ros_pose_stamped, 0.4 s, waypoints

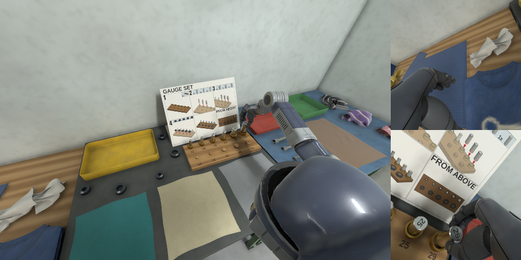R 466 -619 94, 0 0 -100, 94 -33 0, 20, tips 15 30 124, 24 66 125, 6 66 125, -10 43 56, -22 42 51. L 372 441 223, 0 0 -100, -98 -21 0, 96, tips 15 12 123, 21 -106 124, 4 -106 125, -13 -107 122, -28 -104 102. Base. Head -34 41. Camera 102 -48 601, 62 -42 -66, -56 -83 0
right_pose: {position: {x: 0.4662, y: -0.6189, z: 0.0939}, orientation: {x: -0.816, y: -0.578, z: 0.000, w: 0.001}}
right_gripper: {position: 0.0204}
right_thumb: {thumb_x: 0.0153, thumb_y: 0.0305, thumb_z: 0.1239}
right_index: {index_x: 0.0236, index_y: 0.0663, index_z: 0.1250}
right_middle: {middle_x: 0.0057, middle_y: 0.0655, middle_z: 0.1246}
right_ring: {ring_x: -0.0101, ring_y: 0.0426, ring_z: 0.0559}
right_little: {little_x: -0.0219, little_y: 0.0417, little_z: 0.0510}
left_pose: {position: {x: 0.3717, y: 0.4407, z: 0.2228}, orientation: {x: 0.777, y: -0.630, z: 0.000, w: 0.001}}
left_gripper: {position: 0.0960}
left_thumb: {thumb_x: 0.0151, thumb_y: 0.0120, thumb_z: 0.1231}
left_index: {index_x: 0.0211, index_y: -0.1057, index_z: 0.1242}
left_middle: {middle_x: 0.0040, middle_y: -0.1062, middle_z: 0.1253}
left_ring: {ring_x: -0.0125, ring_y: -0.1069, ring_z: 0.1215}
left_little: {little_x: -0.0281, little_y: -0.1044, little_z: 0.1022}
base: {forward: 0.0000, left: 0.0000, turn_left: 0.000}
head: {pan: -0.597, tilt: 0.723}

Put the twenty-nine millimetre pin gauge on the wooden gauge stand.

right_pose: {position: {x: 0.4651, y: -0.6193, z: 0.0911}, orientation: {x: -0.816, y: -0.578, z: -0.001, w: 0.001}}
right_gripper: {position: 0.0064}
right_thumb: {thumb_x: 0.0173, thumb_y: 0.0615, thumb_z: 0.1109}
right_index: {index_x: 0.0206, index_y: 0.0483, index_z: 0.1190}
right_middle: {middle_x: 0.0061, middle_y: 0.0517, middle_z: 0.1189}
right_ring: {ring_x: -0.0104, ring_y: 0.0414, ring_z: 0.0561}
right_little: {little_x: -0.0213, little_y: 0.0413, little_z: 0.0514}
left_pose: {position: {x: 0.3716, y: 0.4413, z: 0.2226}, orientation: {x: 0.777, y: -0.630, z: -0.001, w: -0.005}}
base: {forward: 0.0004, left: -0.0005, turn_left: 0.000}
